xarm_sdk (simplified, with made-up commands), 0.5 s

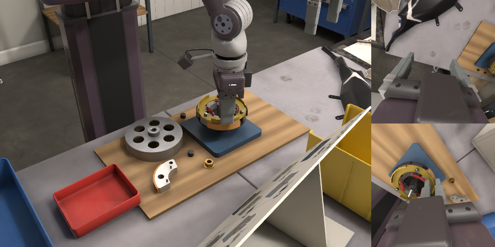R 484 32 94, 0 0 -100, 88 -47 0, 14. L 403 400 192, 1 1 -100, 18 -98 -1, 94. Base. Camera 1022 -412 596, -68 42 -60, 54 84 -2
right.set_servo_cartesian([484.1, 31.7, 94.4, 179.8, -0.1, 62.1])
right.set_gripper_position(124)
left.set_servo_cartesian([403.2, 400.0, 192.5, -179.7, -0.7, 10.2])
left.set_gripper_position(850)
base.move(0.0, 0.0, 0.0)

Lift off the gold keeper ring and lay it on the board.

right.set_servo_cartesian([484.1, 30.8, 89.6, 179.8, -0.2, 62.1])
right.set_gripper_position(0)
left.set_servo_cartesian([403.1, 399.9, 192.5, -179.7, -0.7, 10.2])
base.move(0.0, 0.1, 0.0)
